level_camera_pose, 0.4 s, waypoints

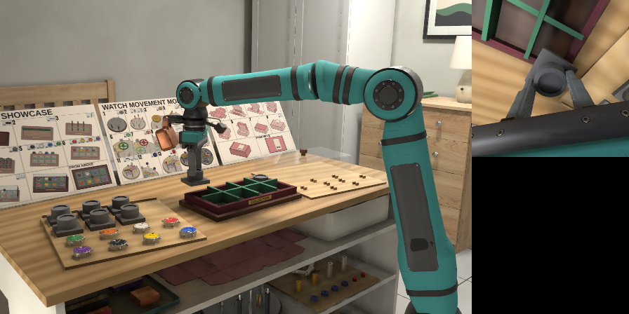R -118 374 1390, -1 100 0, -20 0 -98, 47. Base. Camera 485, 0 23 97, 100 -1 0
R471594597499600500480500402047 B500500500

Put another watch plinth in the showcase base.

R516594610500600500488500401044
